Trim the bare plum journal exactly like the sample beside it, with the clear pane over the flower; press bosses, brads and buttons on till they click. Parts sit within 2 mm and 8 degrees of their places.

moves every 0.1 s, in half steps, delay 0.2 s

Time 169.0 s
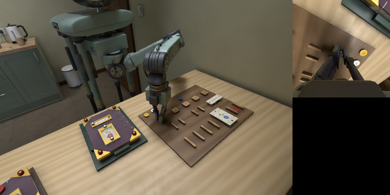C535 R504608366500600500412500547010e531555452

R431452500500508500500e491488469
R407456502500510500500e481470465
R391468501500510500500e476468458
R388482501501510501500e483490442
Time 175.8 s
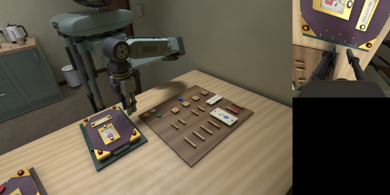C535 R477598372499600500426499568032e531561443

R545514507
R524510504500502500500e505506518
R510508501e497488511
R503504500e496486507
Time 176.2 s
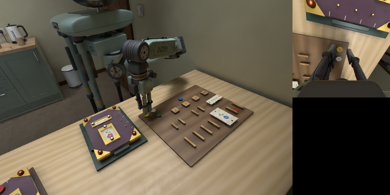C535 R490602374500600500429500571032e534564450

hold
hold
hold
hold
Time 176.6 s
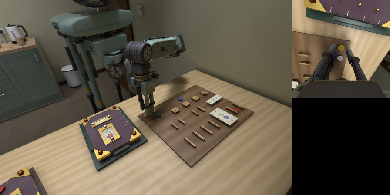C535 R490602374500600500429500571032e533562451

R500510500
R499518499
R499526499
R499528499
R500524500
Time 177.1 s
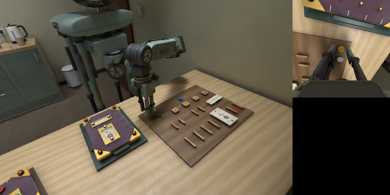C535 R490606374500600500429500571032e534564451

R500516500
hold
hold
R500500500500500500468
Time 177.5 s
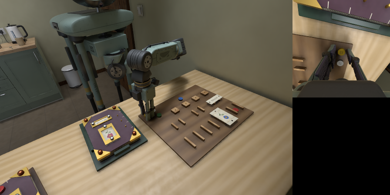C535 R490609374500600500429500571032e534566451

hold
hold
hold
hold
hold
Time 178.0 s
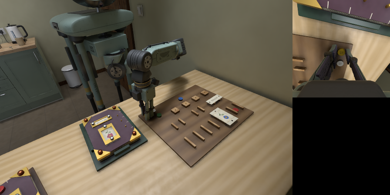C535 R490609374500600500429500571021e534566451

hold
hold
hold
hold
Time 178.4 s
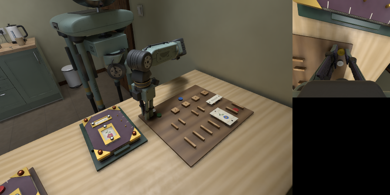C535 R490609374500600500429500571020e534566451

R500490500
R497478500
R487464493e491474489
R474454486
R456452477500502500500
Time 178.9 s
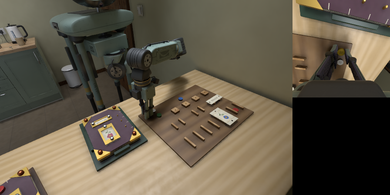C535 R489606374500600500429500571020e533563450

R438456469500504500500
R431472465e472466437
R430486463500502500500e470470438
R434500465500502500500e472480443
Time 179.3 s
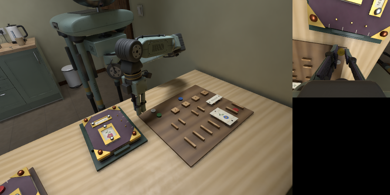C535 R479596368500600500431500572020e528556438

R441506469
R453508477499502501500
R470506485
R483506492
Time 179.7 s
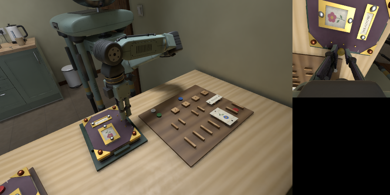C535 R465596361501600501431500573020e523553427

hold
R499502499
hold
hold
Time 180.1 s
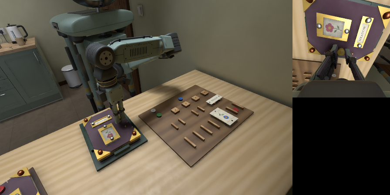C535 R462597360500600500432500573020e522553425

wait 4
R504504504
R507508507
R509510508
R507512510
R504512507
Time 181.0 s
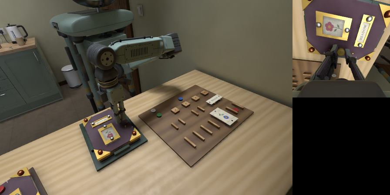C535 R463598361500600500432500573020e523554426

R501512501
R500510500
R500506500
hold
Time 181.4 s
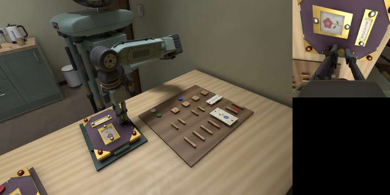C535 R464601362500600500432500573020e524556427

hold
R500500500500500500510
hold
hold
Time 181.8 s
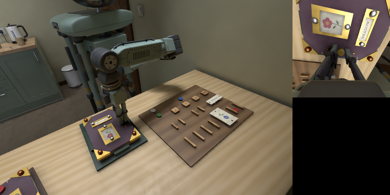C535 R464601362500600500432500573021e524556427

hold
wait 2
R500498500
R500494500
R500492500e497490503
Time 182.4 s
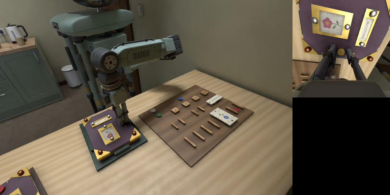C535 R464601362500600500432500573030e524556427

R501492499500502500470
R503496497
R503500497500500500500
hold
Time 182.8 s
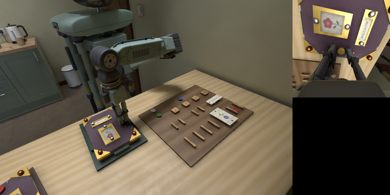C535 R464600362500600500432500574029e524554427

hold
R500508500
R500516500
R500520500
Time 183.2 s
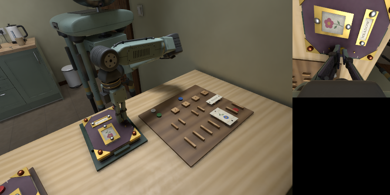C535 R464600361500600500432500573000e524555427

R501526499
R501530499
R501532499
hold
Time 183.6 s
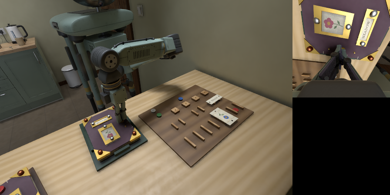C535 R464601361500600499432501573000e524555427

hold
R501516499
R501502499
R501494499
R504488501500500500526e499490507
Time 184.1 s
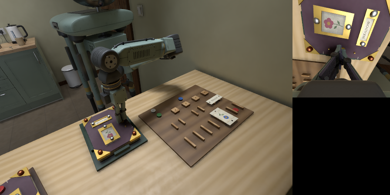C535 R464601361500600500432500574000e524556427

R519480512500502500500e505488524
R542478523
R572480541500506500500
R596486553500508500500e537526585
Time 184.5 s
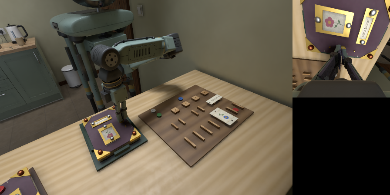C535 R469597364500600500433500574013e526555432

R610494561500510500500e535530600
R613500564500510500500e522516607
R616504567501510499500e514508616
R613506564501508499500e501498612
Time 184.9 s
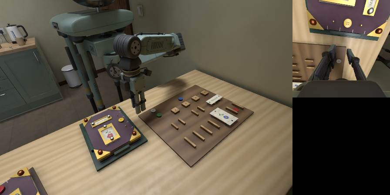C535 R488596374500600499437500578032e533560453

R616512564501508499500e495504606
R612514563501508499500e494514594
R605518558501508499500e486502584
R593518553500508500500e485502571
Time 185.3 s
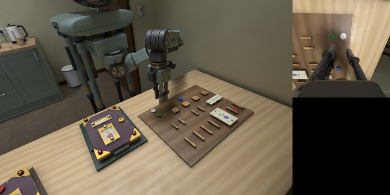C535 R512597388500600500442500582032e532562475

R572516541500506500500e491510547
R550514529501504499500
R527512515
R511508505500502497500
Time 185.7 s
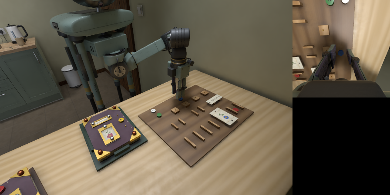C535 R531601399499600500447500585032e530564486

hold
hold
hold
hold
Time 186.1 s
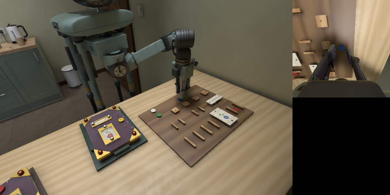C535 R533602400500600500447500585032e530565487

hold
R500508500
R500518500
R500528500
R499530499
R499522499
